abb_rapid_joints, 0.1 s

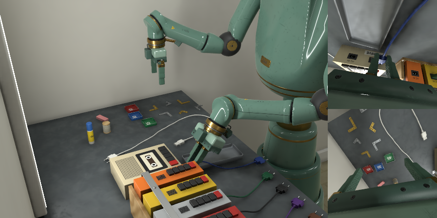R joints 25 -6 11 93 105 153 103, 448 -271 975, 0 0 -100, 0 100 0, 110. L joints 10 8 -41 83 2 -73 78, 437 115 826, 57 10 -82, -17 99 0, 18. Torso joints 484. Base. Camera 757 1024 1548, -22 -85 -48, -96 26 -3
T_ROB_R: MoveAbsJ [24.8,-5.9,11.4,93.4,105.1,152.7,103.0], vmax, fine, tool0;
T_ROB_R: g_MoveTo 110.0;
T_ROB_L: MoveAbsJ [9.8,8.4,-41.2,82.5,2.1,-72.7,78.3], vmax, fine, tool0;
T_ROB_L: g_MoveTo 18.4;
Set_torso [484.0];
Set_base [0.0,0.0,0.0];

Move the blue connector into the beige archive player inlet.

T_ROB_L: MoveAbsJ [11.0,4.9,-42.0,78.9,0.0,-72.5,79.2], vmax, fine, tool0;
T_ROB_L: g_MoveTo 0.0;
Set_base [-0.2,-0.1,0.0];
